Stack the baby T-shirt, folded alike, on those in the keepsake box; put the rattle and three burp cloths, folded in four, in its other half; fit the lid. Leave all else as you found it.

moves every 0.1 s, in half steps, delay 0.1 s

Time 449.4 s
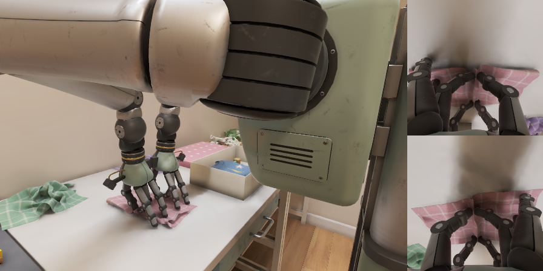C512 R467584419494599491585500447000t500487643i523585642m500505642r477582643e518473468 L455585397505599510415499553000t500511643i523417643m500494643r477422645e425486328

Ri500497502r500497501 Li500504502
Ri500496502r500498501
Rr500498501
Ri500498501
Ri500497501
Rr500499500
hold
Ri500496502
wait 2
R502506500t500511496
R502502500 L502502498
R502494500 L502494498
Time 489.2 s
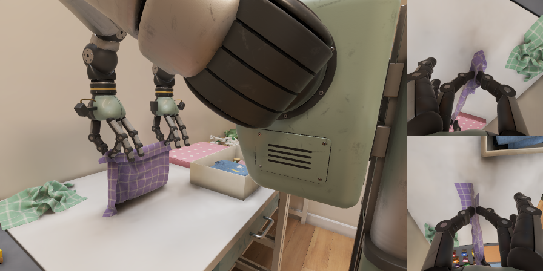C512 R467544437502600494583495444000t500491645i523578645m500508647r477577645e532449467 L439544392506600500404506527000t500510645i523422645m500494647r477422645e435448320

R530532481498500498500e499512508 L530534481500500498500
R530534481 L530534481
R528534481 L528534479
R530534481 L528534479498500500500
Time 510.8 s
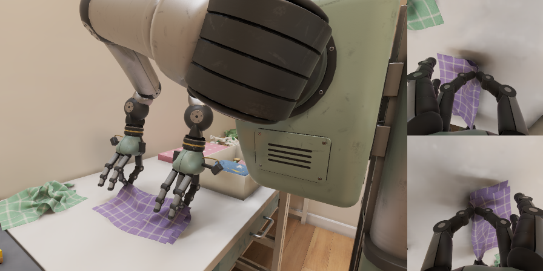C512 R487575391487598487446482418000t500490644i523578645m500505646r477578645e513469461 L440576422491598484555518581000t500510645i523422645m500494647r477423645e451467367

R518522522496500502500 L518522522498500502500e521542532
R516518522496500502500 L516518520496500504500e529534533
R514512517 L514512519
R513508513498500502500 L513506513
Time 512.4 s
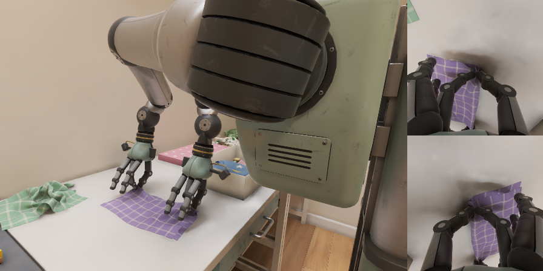C512 R492581398485597483446477419000t500490644i523578645m500505646r477578645e522476472 L445582429489597481555522581000t500510645i523422645m500494647r477423645e459477377

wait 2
R502500498t500511495i500503499m500483491r500503499 L502498498t500488494i500497499m500519490r500496499
R504500500502500500500t500501498i500513493m500497496r500512494 L502498500t500498497i500488494m500505495r500489494
R508498505t500492500i500517490m500510500r500519488 L506498505t500508499i500481488m500491499r500482490
R507498507502500498500t500489501i500519487m500514501r500518488 L507498507502500498500t500511500i500483488m500486500r500486491
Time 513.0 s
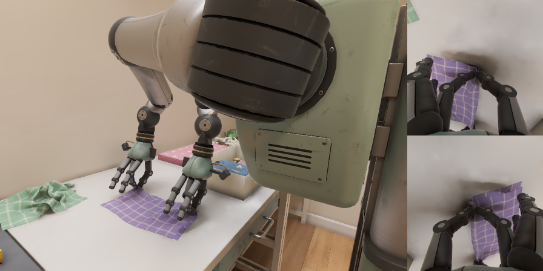C512 R492581398485597484446478419000t500489644i523586641m500507645r477585642e522476472 L445582430489597481555522581000t500511644i523415642m500493646r477416642e460477377

R507498507504500498500t500489502i500514490m500514502r500513491 L507498507t500512501i500487491m500485501r500487491
R507500507i500508494m500508501r500508494e502490500 L505498507504500498500t500507501m500492501r500491492
R506500505502502498500t500497500m500503500e502492500 L506498505t500503501i500496497
R506498503t500499500 L504498502
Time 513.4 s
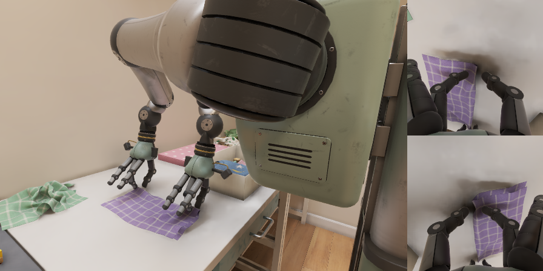C512 R494581400485598486446480418024t500479645i523602629m500520647r477602630e523474472 L447582432490598483555520581024t500522645i523399630m500480646r477399631e460477378

R504498500502500500500 Li500499499r500496496
Lr500496496
hold
hold
R500490496t500496500m500504500 L502488496502500498500t500503499m500496500
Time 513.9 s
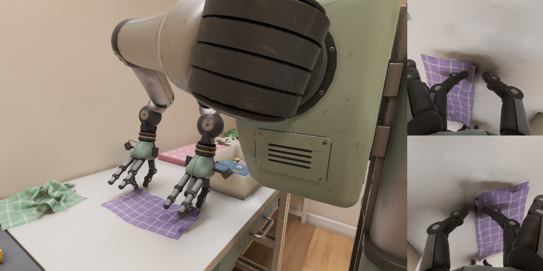C512 R494581401486598486445481418024t500478645i523602629m500520646r477603629e523474472 L447582433490598483555520581025t500522645i523398629m500480646r477401633e461477378

R500480498502498498500t500493500m500507500 L502478496502498498500t500506499m500493500r500496496
R500470498504496496500 L500468496504496496500t500506500
R500464498505496494500 L500464496507496495500
R498468498507492495500 L500466496507492495500r500496496
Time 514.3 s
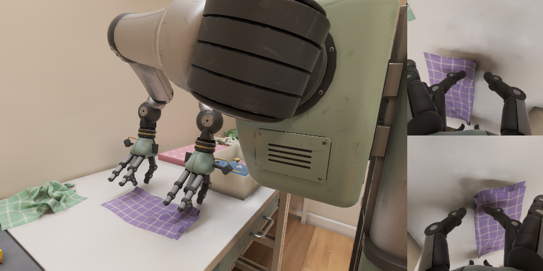C512 R494578401487598487446482417035t500473645i523602629m500526646r477603629e523470471 L448578433492598484554518582035t500526645i523398629m500474646r477402633e459474376

R498478498504486496500 L501478494506486497500
R496486502502482498500 L501486490506482497500
R496492504502480500500 L501490488504480496500
R496496504502478500500 L500492484504478496500r500496496
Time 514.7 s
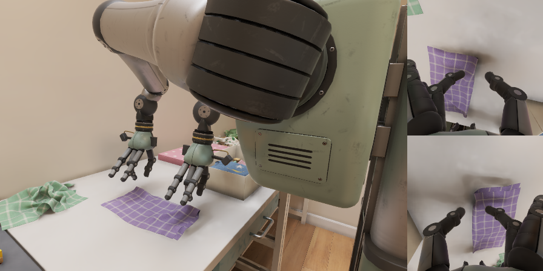C512 R494572401491599489454486412038t500471645i523602629m500527646r477603629e523466469 L448573432496599489546512588038t500528645i523398629m500473646r477402633e454471371

R495496506502478498500 L500494480504478496500
R491494505502478500500 L498494476504478496500
R489494505502478500500e502490498 L498494476504478496500r500494494
R489496507502478500500 L499496472504478496500
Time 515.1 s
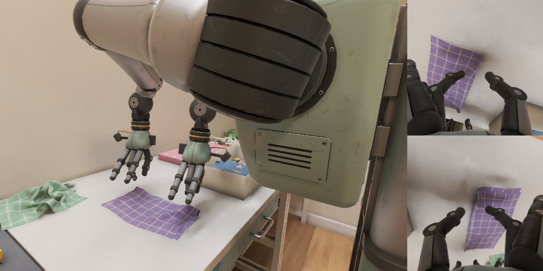C512 R492571403493599489472487405038t500471645i523602629m500527646r477603629e524464469 L447571428501600492529507595038t500528645i523398629m500473646r477402633e446471363

R487496507502478500500 L499496470504478496500r500496496
R487496507502478500500 L499496470504478496500r500496496
R487498507502478500500 L499496470504478496500
R487498507502478498500 L499496468504478496500r500496496
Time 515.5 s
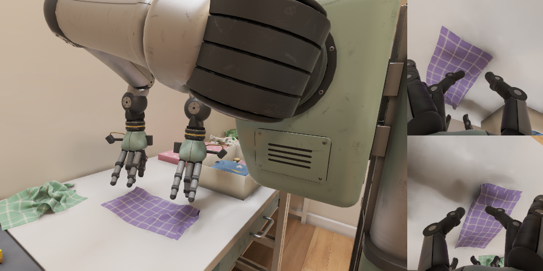C512 R490571405494599489487489402038t500471645i523602629m500527646r477603629e524463469 L447571422504600496514504599038t500528645i523398629m500473646r477402633e440471356

R487498507502478498500 L499498468504478496500
R487498507502478500500 L499498470504478496500
R487498507502478500500 L501498472504478496500
R485498507502478500500 L501498472504478496500r500496496
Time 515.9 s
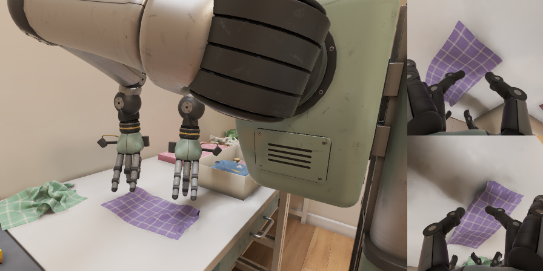C512 R487571407497599490504490401038t500471645i523602629m500527646r477603629e523463468 L446570416507600500497500600038t500528645i523398629m500473646r477402633e434472347

R487498507502478500500e495492491 L500498474504478496500
R487498505502478502500 L502498476502476496500
R488498503502478502500 L504498478500478498500
R490500503502478502500 L506500480500478500500r500494494
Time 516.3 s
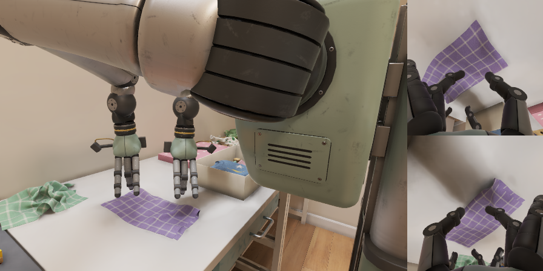C512 R483570408498600491521491403038t500471645i523602629m500527646r477603629e522461467 L447570411510599505479497598038t500528645i523398629m500473646r477402633e430474338

R488500503500478502500 L506500480500478500500
R488500503500478502500 L506500480498478500500r500496496
R488500503502478504500 L508500479498476500500r500496496
R488500503502478504500 L510500481500476500500
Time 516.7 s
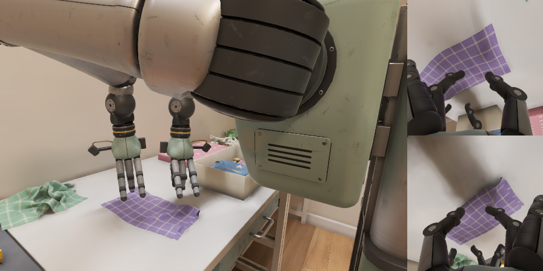C512 R480571409498600491538492408038t500471645i523602629m500527646r477603629e521461466 L447571406509599506463498593038t500528645i523398629m500473646r477401632e428476334

R488500503500476504500 L510500481500478500500r500496496
R488500503500476502500 L510502479500478498500
R487500505502478502500e493492489 L510502481500476500500
R486502503502478504500 L512502481500478500500
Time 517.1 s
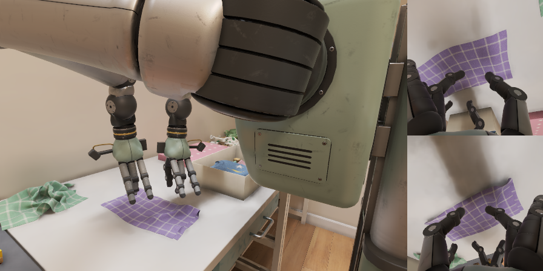C512 R477571410497600491554494416038t500471645i523602629m500527646r477603629e521461465 L449571402508599508447498585038t500528645i523398629m500473646r477402633e426477329

R486502503500478504500 L514502479498478500500r500496496e497502490
R486502503500478504500 L514504481498476500500e497502490
R486502503502478502500 L514502483500478500500e497506490
R486502503502476502500 L516504481500478500500e495508487
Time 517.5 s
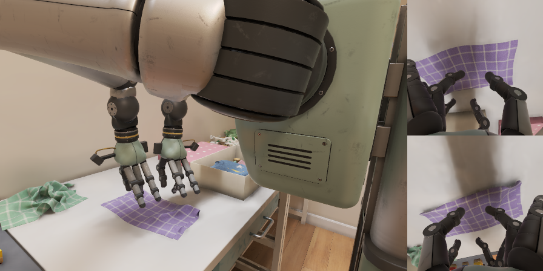C512 R474572411496599491567496426038t500471645i523602629m500527646r477603629e520460464 L452572398507599508432498574038t500528645i523398629m500473646r477402633e425478326

R486502503500478504500 L514504481500478500500r500496496
R488502503500480504500 L514504483500480498500
R490502503502484502500 L511502487500484500500
R492500501502488502500 L509502491500488500500e502494500
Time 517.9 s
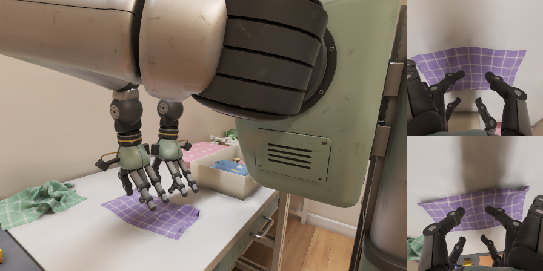C512 R470573412496599491579498439038t500471645i523602629m500527646r477603629e518460463 L454573395506599510421499562038t500528645i523398629m500473646r477402633e424480323

R496500500500492502500 L507500495498492500500r500496496e500490500
R500500500 L504498496500496500500e502494502
R502500500500498500500 L504498498500498500500
hold
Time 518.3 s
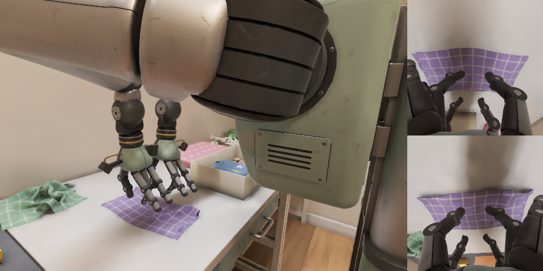C512 R469573412495599491583499444038t500471645i523602629m500527646r477603629e518460462 L456573393505599510417499556038t500528645i523398629m500473646r477403634e424478323

hold
Lr500496496
hold
R502498500 L504500500
R504498500 L504500502
Lr500496497
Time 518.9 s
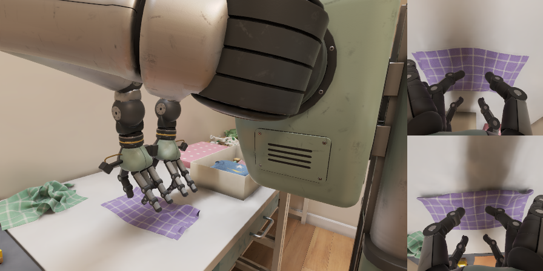C512 R469573412495599491583499444038t500471645i523602629m500527646r477603629e518460462 L456573393505599510417499556038t500528645i523398629m500473646r477403634e425478323

R502498500
hold
Lr500496496
R502500500 L504500498
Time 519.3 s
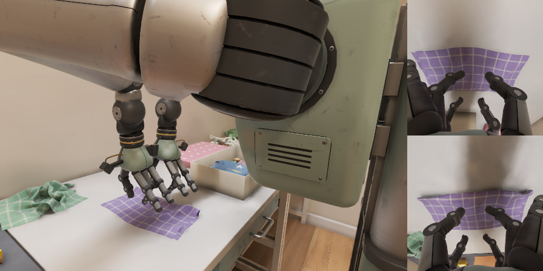C512 R469573412495599491583499444038t500471645i523602629m500527646r477603629e518460462 L456574394505599510417499556038t500528645i523398629m500473646r477401632e425478323

R502504498 L504504496r500496497
R504510496 L506508497r500498498
R504514496502500500500 L509514495498500502500r500497497
R506518497 L509520495498500504500
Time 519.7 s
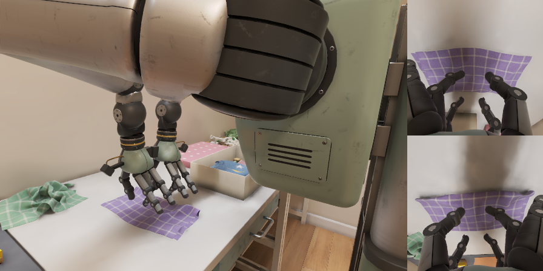C512 R469575412495599491583499444038t500471645i523602629m500527646r477603629e517461462 L457575393505599509417499556038t500528645i523398629m500473646r477399631e424479323

R506524497502502500500 L509524495
R504524496 L506524497
R502522498 L504522498
R502518498 L502516498
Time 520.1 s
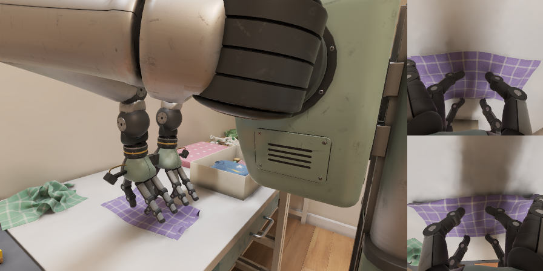C512 R470580411495600492583499444038t500471645i523602629m500527646r477603629e515464461 L458581392504600508417499556038t500528645i523398629m500473646r477397629e425482325

R502512498 L502512498
L502506498
R502502500
hold
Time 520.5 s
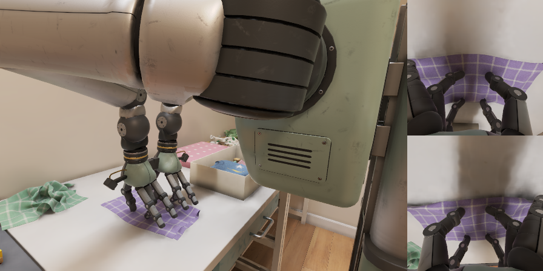C512 R470582411495600492583499444038t500471645i523602629m500527646r477603629e514466461 L458583392504600508417498556038t500528645i523398629m500473646r477397629e424484326

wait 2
L502500500
R502502498 L502502500
R502504498 L502506500
R500506498 L502506500
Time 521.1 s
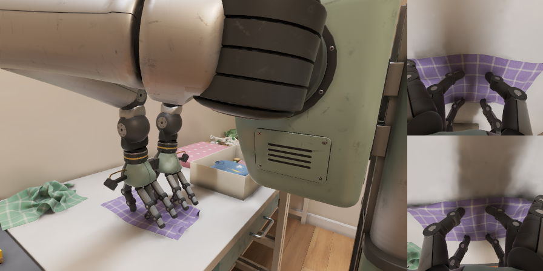C512 R470583411495600492583499444038t500471645i523602629m500527646r477603629e514466461 L458583392504600508417498556038t500528645i523398629m500473646r477397629e424484326

R500504498 L502504500
R502504498 L502504500
R502506498 L500506500
L500506500m500500501
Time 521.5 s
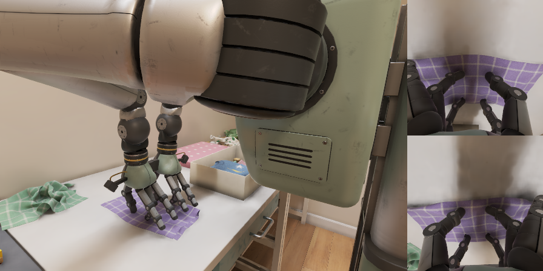C512 R470584411495600492583500444038t500472645i523602629m500527646r477603629e514467461 L458584392504600508417499556038t500528645i523398629m500473646r477397629e424485326

hold
Rm500500501
Lt500501500
L500506500500500502500m500500502
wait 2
